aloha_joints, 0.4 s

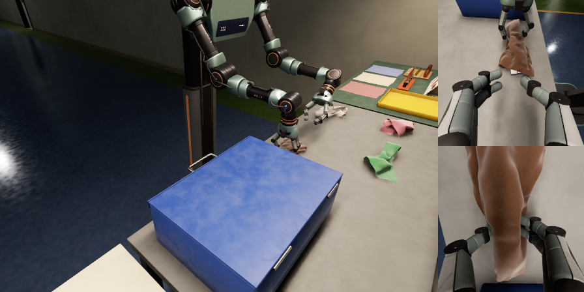R joints 26 -7 62 0 -87 -2, 556 -154 850, 1 11 -99, 100 9 2, 38, tips 0 -35 145, 12 20 147, -12 20 147. L joints 27 0 60 50 -88 -2, 560 62 927, 1 -77 -64, -100 -1 0, 30, tips 0 24 145, 12 -23 146, -12 -23 146. Torso joints 849. Base. Camera 947 -1029 1458, -56 63 -54, 75 66 0
[0.466, 0.008, 1.054, 0.880, -1.532, -0.039, 0.24, 0.000, 0.024, 0.145, 0.012, -0.023, 0.146, -0.012, -0.023, 0.146, 0.453, -0.117, 1.081, 0.004, -1.518, -0.042, 0.30, 0.000, -0.035, 0.145, 0.012, 0.020, 0.147, -0.012, 0.020, 0.147, 0.849, 0.000, 0.000, 0.000]

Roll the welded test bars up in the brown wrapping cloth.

[0.465, 0.008, 1.056, 0.880, -1.533, -0.038, 0.24, 0.000, 0.024, 0.145, 0.012, -0.023, 0.146, -0.012, -0.023, 0.146, 0.473, -0.111, 1.049, 0.022, -1.528, -0.026, 0.18, 0.000, -0.002, 0.133, 0.012, -0.007, 0.135, -0.012, -0.007, 0.135, 0.849, 0.000, 0.000, 0.000]
